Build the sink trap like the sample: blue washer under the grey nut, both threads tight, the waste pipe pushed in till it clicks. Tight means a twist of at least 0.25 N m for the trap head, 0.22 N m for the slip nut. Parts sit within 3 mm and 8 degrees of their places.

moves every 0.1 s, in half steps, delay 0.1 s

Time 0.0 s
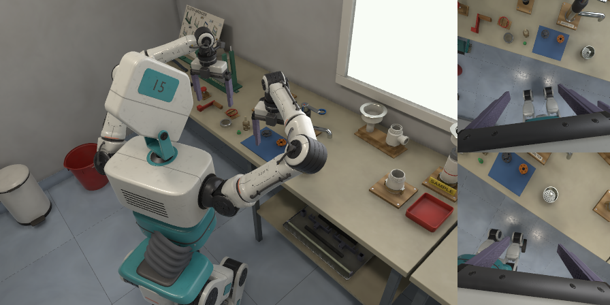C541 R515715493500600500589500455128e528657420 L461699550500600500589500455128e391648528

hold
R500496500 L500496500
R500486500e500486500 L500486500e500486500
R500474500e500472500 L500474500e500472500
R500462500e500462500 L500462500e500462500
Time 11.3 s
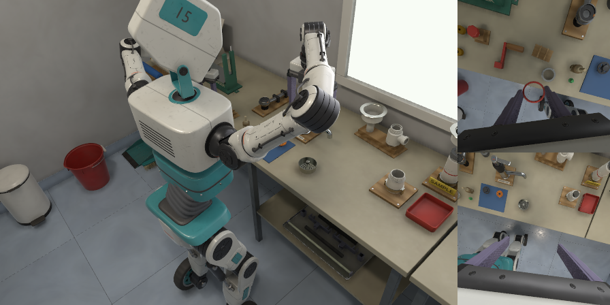C541 R543677483500600500567500426128e528618410 L451746623500600500586500449058e381660607

B500500438
B500500432
B500500428
B500500424
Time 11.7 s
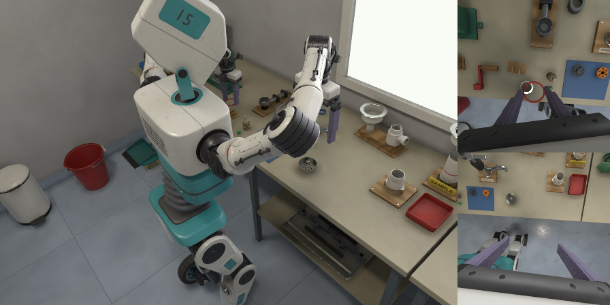C541 R541677461500600500551500414128e512619392 L481746616499600500574500433058e408660615

R499500498 L502498499 B500500422
B500500420
B500500420
L500500500499500498500 B500500421
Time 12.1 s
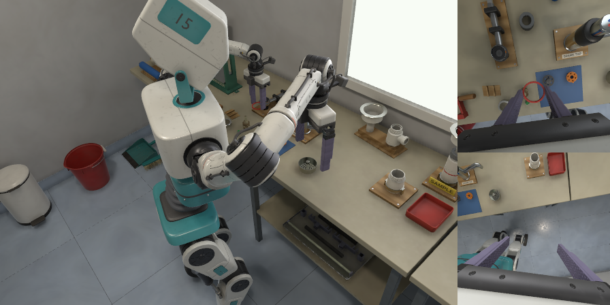C541 R534677435500600500528500404128e488619375 L512746600499600500555501417058e442660617

B500500423
B500500426
B500500430
B500500435
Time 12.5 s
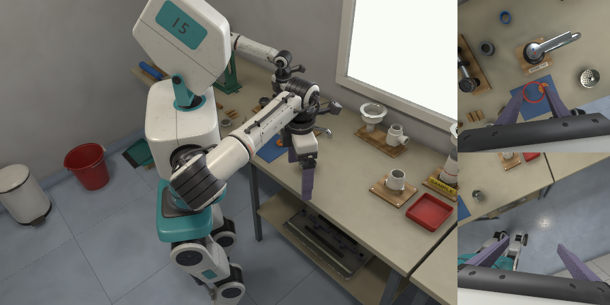C541 R521677413500600500506500400128e463619365 L538746579500600500535500406058e472660611

L499500503 B500500442
R501500502 B500500449
B500500456
B500500464
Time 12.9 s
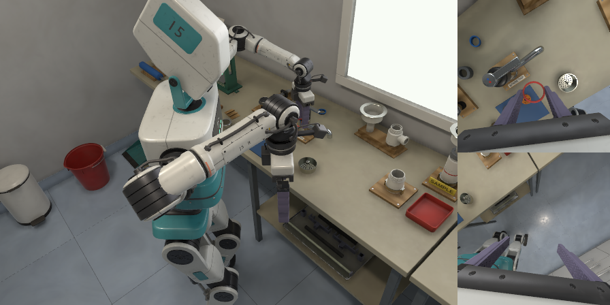C541 R509677400500600500490500401128e444619362 L552746561500600500519500402058e493661603

B500500473
R501500502 B500500482
L499500503 B500500491
B504500493
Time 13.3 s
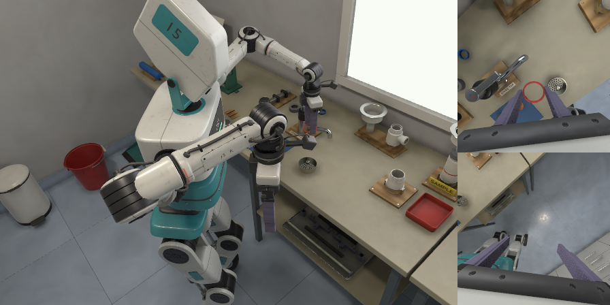C541 R504677395500600500484500401128e437618362 L557746554500600500513500401058e500661600

B514500482
B526499466
L505502496 B537498451
B545497440
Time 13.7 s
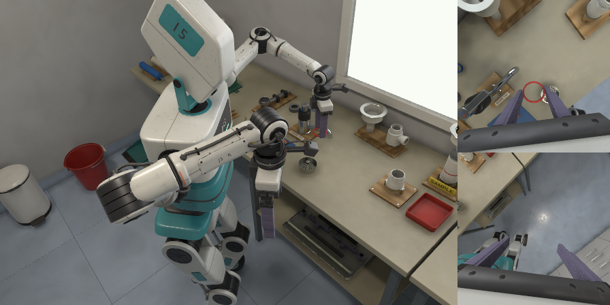C541 R505677387500600500475500403128e436618360 L573746540500600499504499400058e521661591

B549497434
R499500498 B550497433
L499500498 B548497436
B543498443
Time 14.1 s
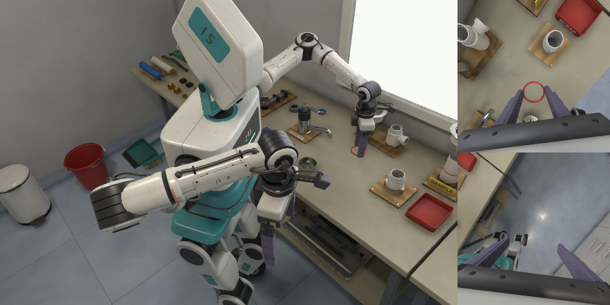C541 R507677369500600500456500410128e433619356 L604746504500600500484500401058e563661565

B534499454
L499500503 B523499468
B511499485
R499498503 L497498505
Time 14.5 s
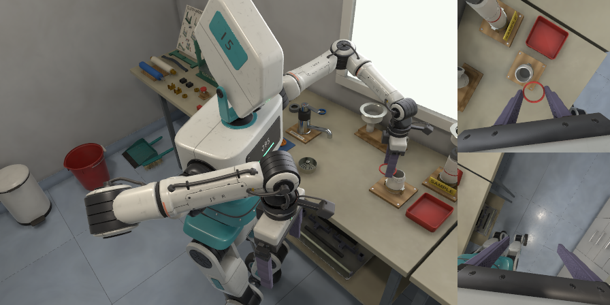C541 R506677359500600500447500415128e431619354 L616746484500600500474500403058e582661548

hold
hold
hold
hold
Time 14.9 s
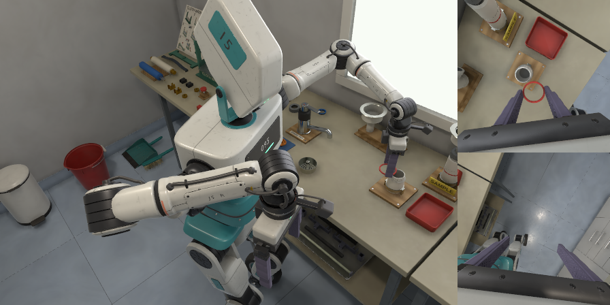C541 R505677360500600500447500415128e431618354 L615746485500600500474500403058e581661549

hold
hold
L513508506500494500500
L527516512500486500500
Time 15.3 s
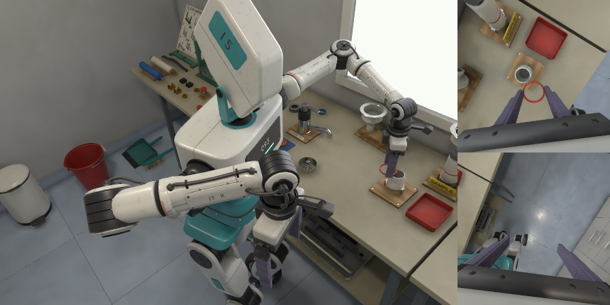C541 R506677359500600500447500415128e431618354 L617747485500600500476500403058e581661549

L541522516500478500500
L551526519499474498500
L544524517500478500500
L530516513500484500500
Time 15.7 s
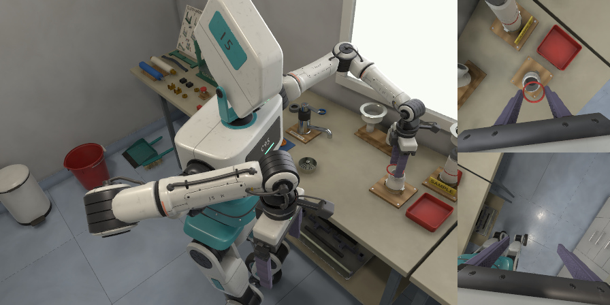C541 R506677359500600500447500415128e431618354 L626752489499600500493500400058e583663547

L515508506
L505502503
hold
hold
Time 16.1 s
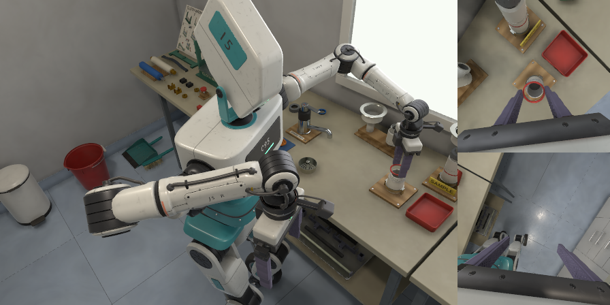C541 R506677359500600500447500415128e431618354 L628753490500600500496500400058e583663546

L499512496
L497524492500502500500
L500522494500514500500
L501514496500530500500
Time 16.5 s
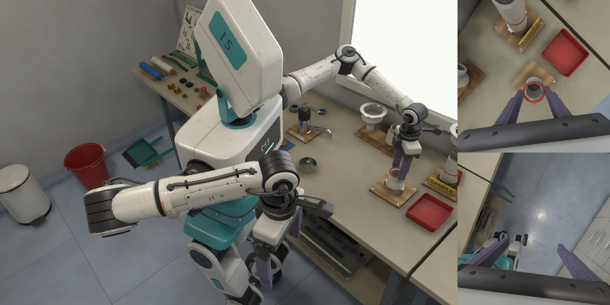C541 R506677359500600500447500415128e431618354 L628757489500600500491500400058e584664545

L499510498500538500500
L500512500500538500500
L500518500500538500500
L500524500500534500500e503502495
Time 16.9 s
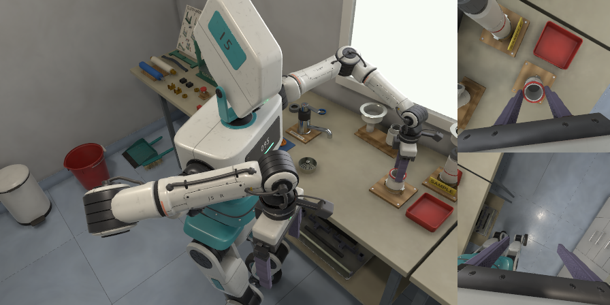C541 R505677359500600500447500415128e431618354 L628758489500600500464500407058e584665544

L500534500500520500500e504504492
L500540500e503510495
L500532500e503506495
L500526500e501506497
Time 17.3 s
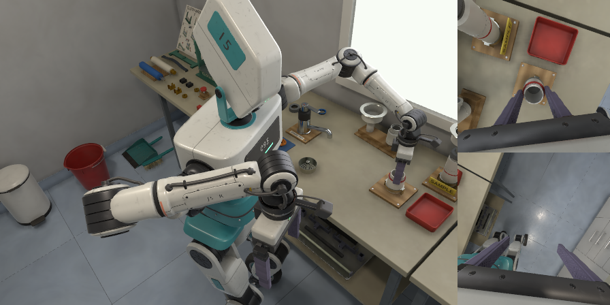C541 R505677359500600500447500415128e431618354 L628761489500600500456500410058e585666543

L500516500e499506503
L500506500e499500503
L500502500
hold
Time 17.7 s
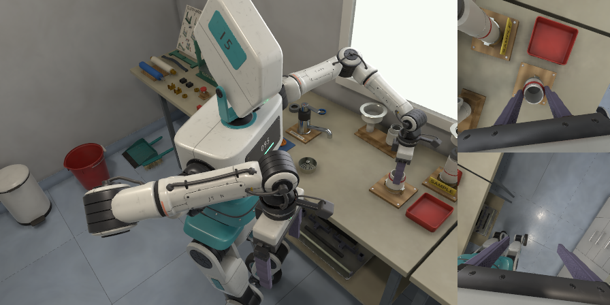C541 R506677359500600500447500415128e431618354 L628761489500600500456500410058e585665543

hold
L500502500500500500516
hold
hold
